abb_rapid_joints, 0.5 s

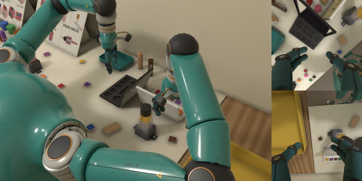R joints -44 117 107 118 -61 107 137, 364 -308 196, 0 -1 -100, -14 99 -1, 81, tips 0 -52 146, 12 46 147, -12 46 147. L joints 136 53 -65 110 -65 101 -44, 401 38 190, 0 0 -100, -71 -70 0, 50, tips 0 34 146, 12 -33 147, -12 -32 147. Torso joints 330. Base. Camera -45 -587 731, 51 55 -66, 73 -68 -1
T_ROB_R: MoveAbsJ [-43.7,116.7,107.5,117.6,-60.9,106.5,136.6], vmax, fine, tool0;
T_ROB_R: g_MoveTo 80.9;
T_ROB_R: Set_thumb [0.0,-52.1,145.5];
T_ROB_R: Set_index [11.5,45.9,146.5];
T_ROB_R: Set_middle [-11.5,45.9,146.5];
T_ROB_L: MoveAbsJ [135.7,52.6,-65.1,109.9,-64.6,101.2,-43.5], vmax, fine, tool0;
T_ROB_L: g_MoveTo 49.5;
T_ROB_L: Set_thumb [0.0,34.0,145.7];
T_ROB_L: Set_index [11.5,-33.0,146.6];
T_ROB_L: Set_middle [-11.5,-32.3,146.8];
Set_torso [330.3];
Set_base [0.0,0.0,0.0];

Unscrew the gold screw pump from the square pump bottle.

T_ROB_R: MoveAbsJ [-39.1,130.6,104.4,120.7,-58.7,100.2,148.2], vmax, fine, tool0;
T_ROB_R: g_MoveTo 72.0;
T_ROB_R: Set_thumb [0.0,-46.3,145.4];
T_ROB_R: Set_index [11.5,42.9,146.5];
T_ROB_R: Set_middle [-11.5,42.9,146.5];
T_ROB_L: MoveAbsJ [135.6,52.6,-65.1,109.9,-64.7,101.1,-43.5], vmax, fine, tool0;
T_ROB_L: g_MoveTo 49.4;
T_ROB_L: Set_thumb [0.0,33.8,146.0];
T_ROB_L: Set_index [11.5,-32.7,146.8];
T_ROB_L: Set_middle [-11.5,-32.7,146.8];
Set_base [-0.2,0.1,0.0];
